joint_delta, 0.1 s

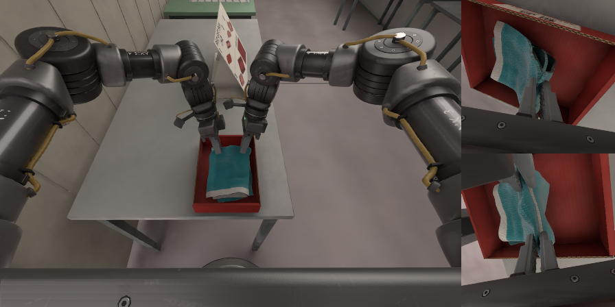R joints 91 8 -108 73 -68 29 70, 517 -43 909, -33 23 -92, 94 1 -33, 8. L joints 92 9 -107 78 -66 24 73, 516 41 909, -26 -23 -94, 96 -1 -27, 8. Torso joints 756. Base. Head 0 55. Camera 123 0 1441, 57 0 -82, 0 -100 0

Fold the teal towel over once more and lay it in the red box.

R488455468408504532457498 L489482471426499535447497 B500500500
